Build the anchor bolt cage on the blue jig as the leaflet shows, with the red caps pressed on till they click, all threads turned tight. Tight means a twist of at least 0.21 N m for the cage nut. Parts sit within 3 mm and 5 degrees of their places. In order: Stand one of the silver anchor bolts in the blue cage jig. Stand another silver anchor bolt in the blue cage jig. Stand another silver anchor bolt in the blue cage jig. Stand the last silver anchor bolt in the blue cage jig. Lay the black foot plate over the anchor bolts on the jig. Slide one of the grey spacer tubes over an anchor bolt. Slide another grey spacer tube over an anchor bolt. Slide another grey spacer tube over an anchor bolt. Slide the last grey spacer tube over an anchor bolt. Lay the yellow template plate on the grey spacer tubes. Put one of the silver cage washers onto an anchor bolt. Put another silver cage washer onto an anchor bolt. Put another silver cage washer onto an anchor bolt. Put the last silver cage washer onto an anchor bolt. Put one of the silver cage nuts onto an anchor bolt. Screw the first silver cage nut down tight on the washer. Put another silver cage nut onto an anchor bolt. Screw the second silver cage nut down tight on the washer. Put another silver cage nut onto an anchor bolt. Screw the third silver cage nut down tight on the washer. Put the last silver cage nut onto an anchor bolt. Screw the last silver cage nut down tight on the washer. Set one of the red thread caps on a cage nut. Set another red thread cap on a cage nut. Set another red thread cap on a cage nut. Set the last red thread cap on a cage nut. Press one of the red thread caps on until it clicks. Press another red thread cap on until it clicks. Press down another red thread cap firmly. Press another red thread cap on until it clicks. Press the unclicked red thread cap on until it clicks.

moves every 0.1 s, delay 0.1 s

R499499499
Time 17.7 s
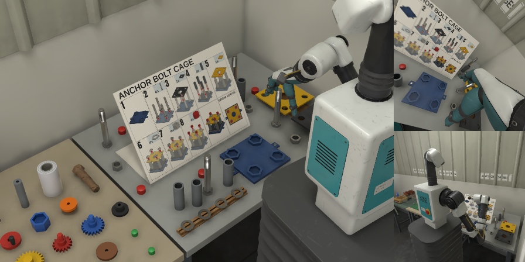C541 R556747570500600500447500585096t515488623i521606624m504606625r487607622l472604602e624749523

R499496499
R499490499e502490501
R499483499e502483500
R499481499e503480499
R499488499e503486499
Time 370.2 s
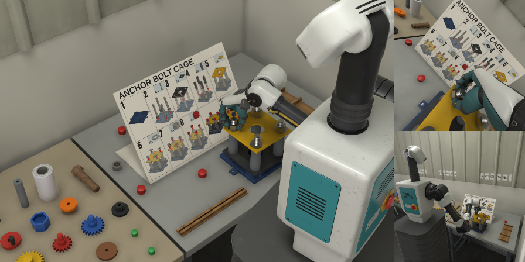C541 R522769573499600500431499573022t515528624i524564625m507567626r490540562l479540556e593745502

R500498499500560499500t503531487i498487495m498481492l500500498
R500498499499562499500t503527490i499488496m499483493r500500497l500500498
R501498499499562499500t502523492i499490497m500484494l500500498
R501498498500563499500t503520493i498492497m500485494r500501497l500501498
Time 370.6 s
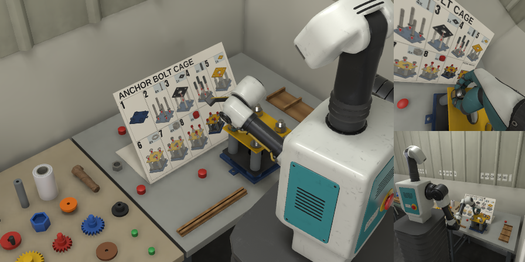C541 R521769573498600500504500600022t511529624i525563624m506568626r490540559l479540554e571748491

R502497498500551498500t507518494i498494498m499485494l500501498
R504497497500530498500t511515496i498497499m498485495l500501498
Rt513517496i498497499m498482494r499501499
Rt504515495i498496499m498477490l500501499
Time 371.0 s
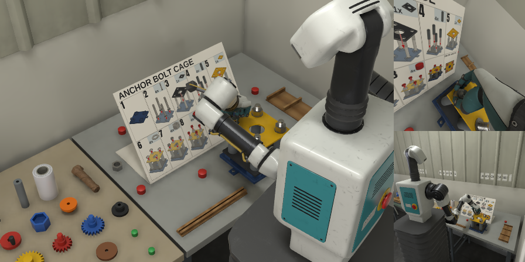C541 R520769574498600502547499588016t519534623i524561624m508570627r490541557l478541551e560745492

Rt498516494i498495498m498483493r500501499
R506499494t498512496i499496499m498487496
Rt499504499i500498499m499496499
Rt500499500i501500500m500501500r500499501l500499500
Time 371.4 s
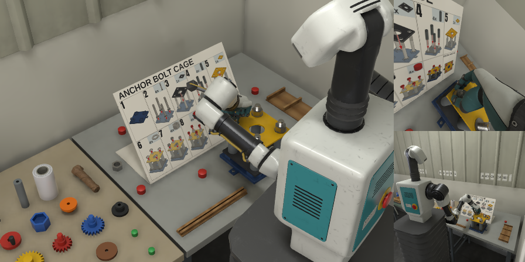C541 R520769574498600502547499588017t520534623i524562624m508570627r490542556l478542551e560745492

Rt499497500i500502500m500503500
Rt497496500i500503500m500504499
R501500498499501499500t494488500i499509500m499508498r500499504l500500503
Rt492487501i499511500m498504499l501499503
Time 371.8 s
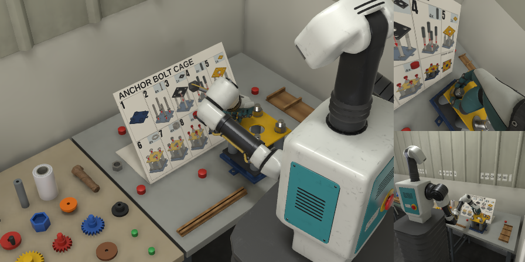C541 R522769573499600502548499587029t521528624i525569625m508574627r490541557l478541551e560745491

Rt493488500i499510500r500499507l501498506
Rt498496500i499503500
Ri500499500m500499499r500501503l500499504
Rt501502500r500500502
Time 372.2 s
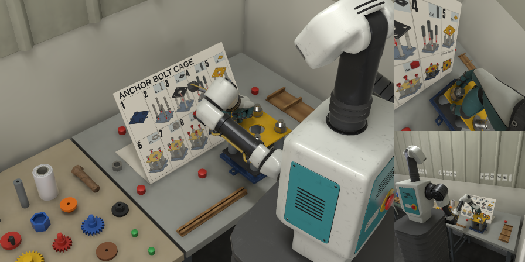C541 R522769573500600501549499587046t515516624i524577625m506577625r490540565l478539558e559745492

Rl500500502
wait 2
R500498499499492500500t500503500i500499500m500499500
R499498499499484500500t501514499i499494500m500494499r500501498l501500498
R499498498500479500500t500504500i500498500m500498500r500501500l501500500
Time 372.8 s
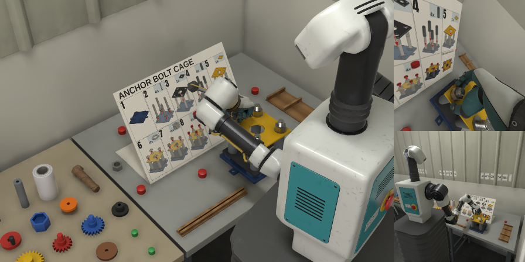C541 R522769573500600500544500590042t515519624i524576625m507576625r490540566l478539560e561745492

R499498498500479500500t501514497i499492499m500492498r500501498l500501498
R500497498500479500500t499494501i500501500m500501501r500500501l500500501
R499497499500478500500
R499498499500468500500t499491502m500502501
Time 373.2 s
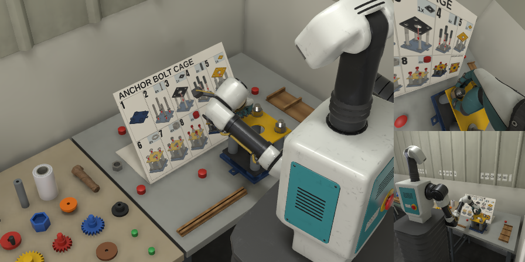C541 R522769573500600500517500599032t515525624i523572625m507573625r491541565l479539559e568747491

R499499499500458500500t500496500
R501499499500451500500t500499500
R501498499500450501500
R500498499500449501500
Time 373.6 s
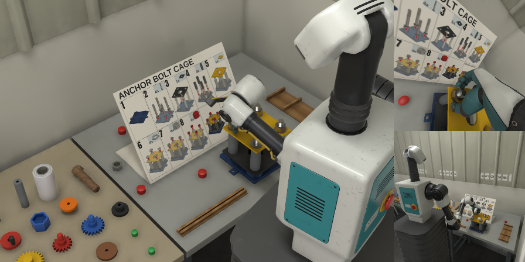C541 R521769573501600500462500593040t515519624i523574625m507574626r491540566l479539560e584747496

R500498498500449501500
R499498498500449500500
R499498498499449500500
R499498499499450500500
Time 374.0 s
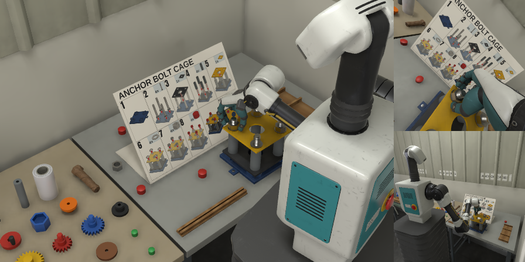C541 R522769573501600501417500556040t515519625i523574625m506574626r491540566l479539560e597742506

R500499500499449501500
R500499500499450501500
R500498500499450500500
R499497500499450500500
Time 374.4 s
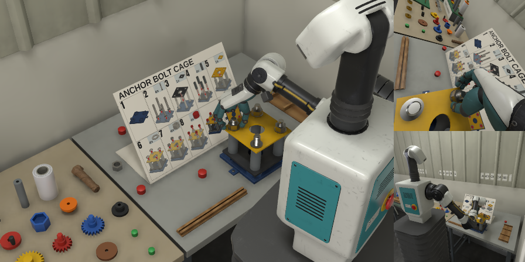C541 R522769573500600500400500492040t515519625i523574625m506574626r491540566l479539560e598733519

R499497499499454500500
R499498498500468501500
R500498498500484500500
hold
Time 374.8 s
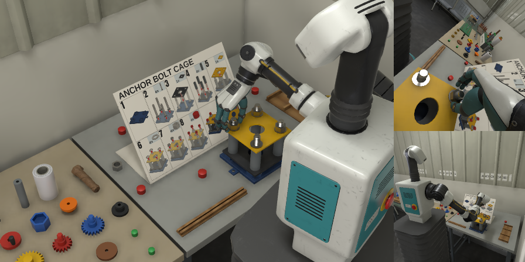C541 R521769573500600500422500437040t515519625i523574625m506574626r491540566l479539560e583729526

R501498499
R500498499500500500500
hold
hold
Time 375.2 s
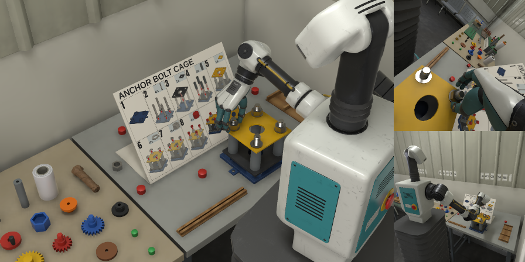C541 R522769573500600500424500435040t515519625i523574625m506574626r491540566l479539560e582729526

R500500498500501500500t500511500i500489501m500489500
R500501498500503500500t501511498i500496500m500495499r500500499l500500499
R500500498500509500500t502525493i499491497m499490496r500500497l500500498
R499499498501518500500t504537485i498487495m499487493l501500497
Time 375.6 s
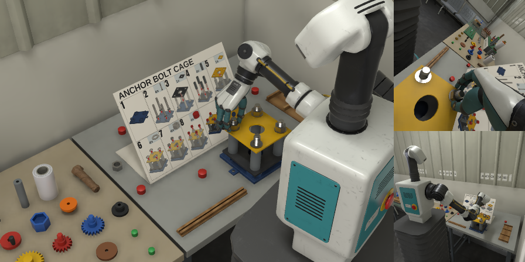C541 R522769573500600500423500436030t515523625i523567626m507567625r491540566l479539559e582729526

R499498497501535500500t505539483i498485495m499486494r500500497
R498498497501549500500t506540482i498482494m499484493r499500497l501501497
R498498497500556501500t509539482m499482493
R498498497500558501500r500500497l500500498
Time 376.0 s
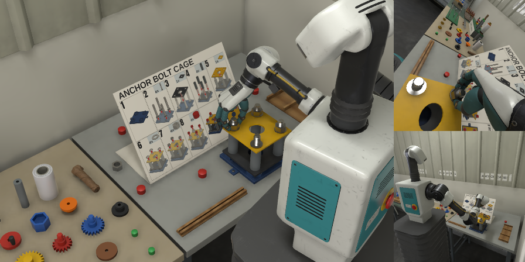C541 R522770574501600500402501480021t508529623i523565624m505565623r490540561l479540555e597733520

R498497496501559501500t515536484i498485495m501485494l500500498
R498497496501558501500t518533486i498487496m501486494r500501497l500500498
R498497497501559500500t522529489i497489497m500487495l500501498
R499496497501559500500t527524492i497492498m499490496r500501498l500501498
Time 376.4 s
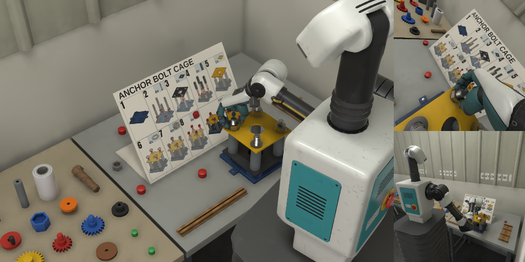C541 R522770573500600499410500544016t499533621i525562624m507565624r490540559l479540553e599740509

R499496496501560500500t518519496m499488497r500501498
R496496492501561500500t515512498i499492498m500493498l500501499
R494496491500555499500t514505501i499493499m500496500r499501499
R492496491500535500500t514497503i500495499m500500501r499502499
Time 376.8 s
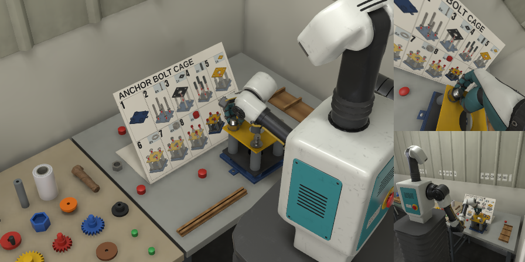C541 R524770575500600500466500594003t501544618i523565625m506559623r490542556l478541551e582748495

Rt514490505i500497499m500501501
Rt514489506i500495499m500499500r500501500
Rt514487506i499496499m500499500r500499502l501500501
Rt511488506
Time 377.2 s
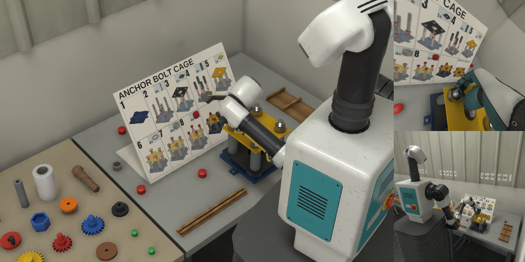C541 R523769574500600501496499600000t501549617i524565625m506560624r490543556l478542551e573748491

R492500494t510485507i500499500m500503501r500498502l500500501
Rt510476507i500506500m500511501r500499504l500499503
Rt509469507i500512500m500516501r500497505l501498506
Rt510467507i500512500m500514500r500499507l501498506
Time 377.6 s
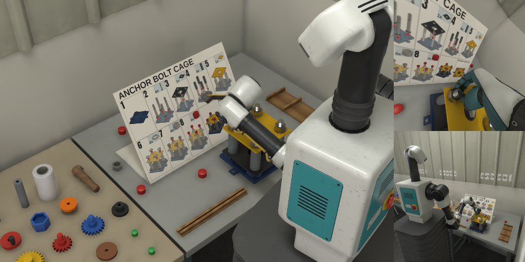C541 R523768574501600501496499600003t500548617i524567625m506565625r490541559l478541553e572748491

Rt513470505
Rt511488501
Rt506498500l500500501
Rt502503500
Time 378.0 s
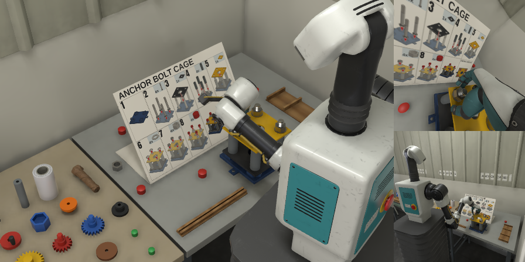C541 R520769572500600500496500600051t513512624i524578625m506578625r490540565l479539559e572748491

hold
R500497498
R499491498
R499483498
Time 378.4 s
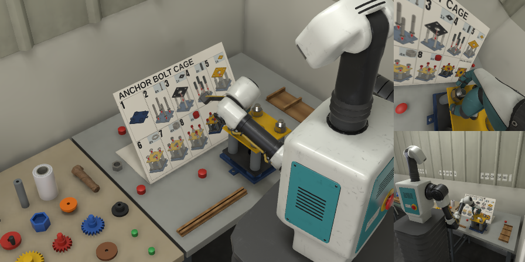C541 R522769573500600500496500600049t515515624i524578625m506578625r490540566l479539559e572748491

R502474500500501498500
R505470501500503496500
R513471504500505493500
R520475506500506491500
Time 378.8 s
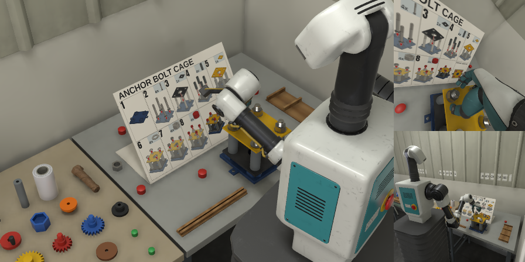C541 R522761573502600500497500600048t515515624i524578625m506578625r490540566l479539559e570747493

R522481506500506491500
R518487504500505493500
R511492502
hold
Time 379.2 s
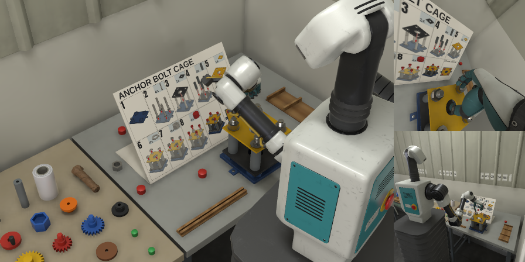C541 R531754576513599499506500600048t515515624i524578625m506578625r490540566l479539559e569745499

hold
hold
B501501502
B504504511
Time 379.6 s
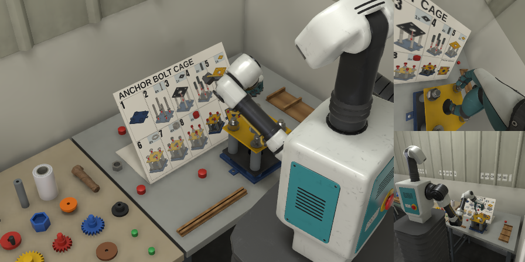C541 R531753576514599499506500600048t515515624i524578625m506578625r490540566l479539559e569745499

B508509525
B513516540
R496499499500501499500 B518522552
B521526562
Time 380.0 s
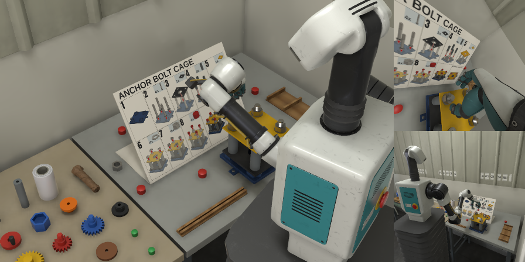C541 R510753571513599501496500600048t515515624i524578625m506578625r490540566l479539559e554745498

B523529571
B524530574
B524531575
R501498499 B523529571
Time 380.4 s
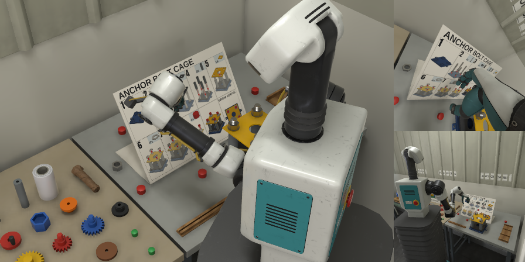C541 R465753554514599504475500597048t515515624i524578625m506578625r490540566l479539559e525745493

B521527567
B518523557
B515519545
B511513532
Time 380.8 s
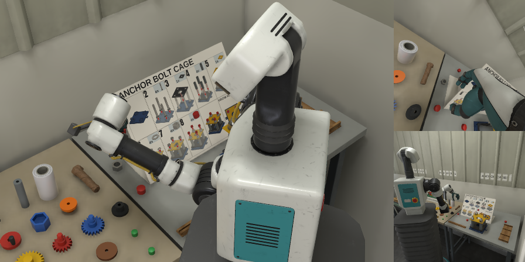C541 R435753535513599506460500592048t515515624i524578625m506578625r490540566l479539559e507744485

B505506516
hold
hold
hold
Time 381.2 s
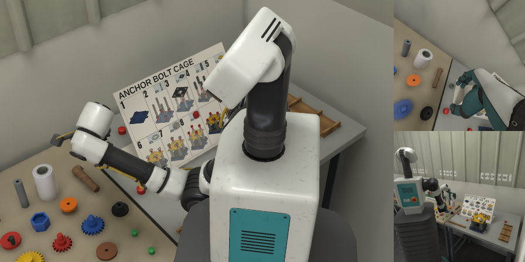C541 R428753529513599506456500590048t515515624i524578625m506578625r490540566l479539559e499745482

hold
hold
hold
hold
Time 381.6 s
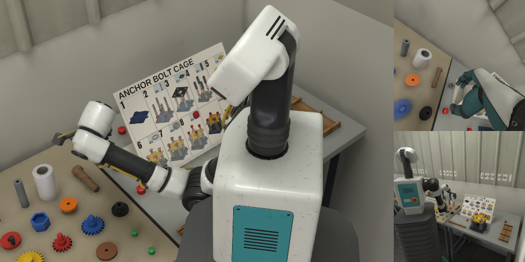C541 R428753529513599506456500590048t515515624i524578625m506578625r490540566l479539559e499744481

hold
hold
hold
hold
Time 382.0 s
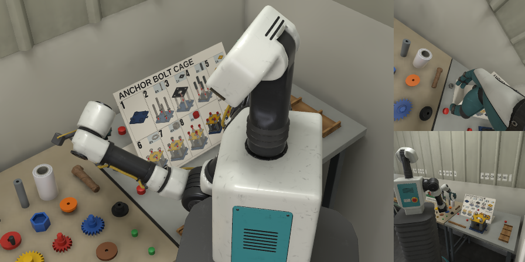C541 R428753529513599506456500590048t515515624i524578625m506578625r490540566l479539559e499744481

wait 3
R500506505501499499500
R500515513501498498500
R501527522502497497500
R501534529502496496500
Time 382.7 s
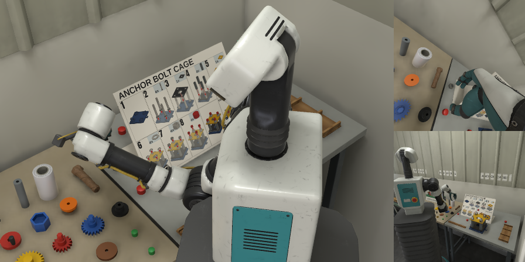C541 R428757533514599507455500589048t515515624i524578625m506578625r490540566l479539559e501744485

R501541534503494495500
R500543536503494495500
R500545537504494495500
R500545537504494495500
